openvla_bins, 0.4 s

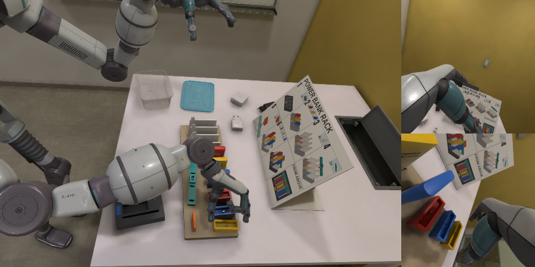R 91 268 829, -6 98 18, 99 5 9, 62, tips 21 2 153, 21 114 155, 8 55 93. L 37 -341 831, 46 89 -2, -87 45 -22, 119, tips 21 14 152, 30 -130 154, 6 -130 154. Base. Camera 876, 10 -67 -74

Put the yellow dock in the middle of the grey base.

126 135 135 127 130 129 132 128 128 128 128 128 128 128 128 128 128 128 128 128 128 128 255 128 128 128 128 128 128 128 128 128 128 128 128
